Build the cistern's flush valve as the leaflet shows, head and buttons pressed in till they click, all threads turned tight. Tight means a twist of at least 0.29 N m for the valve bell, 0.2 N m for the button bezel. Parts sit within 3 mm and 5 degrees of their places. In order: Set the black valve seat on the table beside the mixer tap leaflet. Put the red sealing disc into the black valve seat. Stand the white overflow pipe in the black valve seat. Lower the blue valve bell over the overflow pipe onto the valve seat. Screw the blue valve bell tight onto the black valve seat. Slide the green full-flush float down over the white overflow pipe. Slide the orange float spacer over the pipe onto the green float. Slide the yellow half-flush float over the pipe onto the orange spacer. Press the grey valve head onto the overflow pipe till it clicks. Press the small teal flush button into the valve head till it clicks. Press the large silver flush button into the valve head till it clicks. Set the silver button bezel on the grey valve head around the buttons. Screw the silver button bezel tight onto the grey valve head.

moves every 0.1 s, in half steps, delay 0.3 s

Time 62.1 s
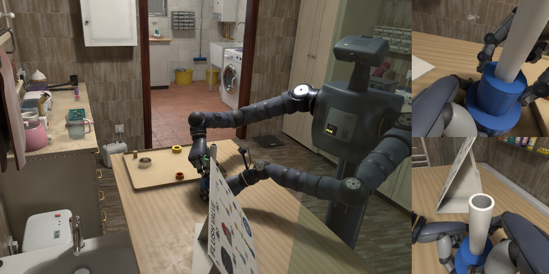C524 R511657519546586476453500412048t513516624i525579626m507579626r490540559l479540553e542637616 L514678516452570552573499568070t516492624i524408626m508407625r490457556l478458550e623640464

R508506500498578500500t507530493m499483495r500501499l500501499
R506506499500566500500
R504506499500558500500t512530493m498482495r499502499l500501499
R502506498500550500500
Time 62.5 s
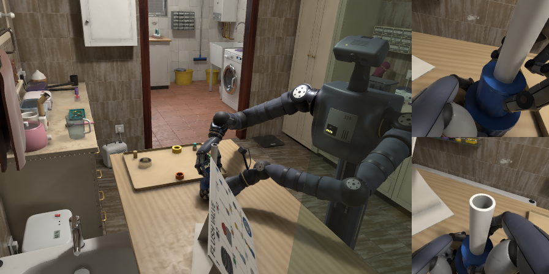C524 R512657519522586453409500458048t512516624i525579626m507580626r490541557l478541552e549645624 L514678516452570552573500568070t516492624i524408626m508407625r490457556l478458550e623641464

R502506498502538500500t515530493i497485497
R502506498502528500500
Rt517530493i496484497
Lt504454489m497529494
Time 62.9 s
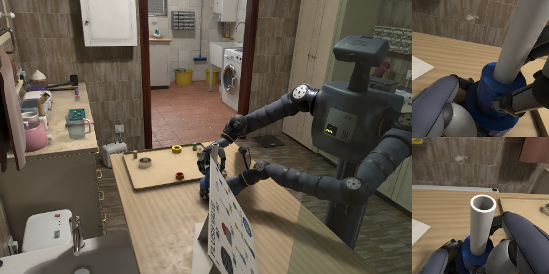C524 R513657519499585447400500502047t508517624i525578626m507580626r490543556l478542551e550651616 L514678516452570553573499568069t514492624i525409626m508407625r490457556l478458550e623640464

hold
Rt518530493
Rt519530493 Lt502467495i500515500m498521497
R498504498502500500500 Lt500490500i500504501m500506500
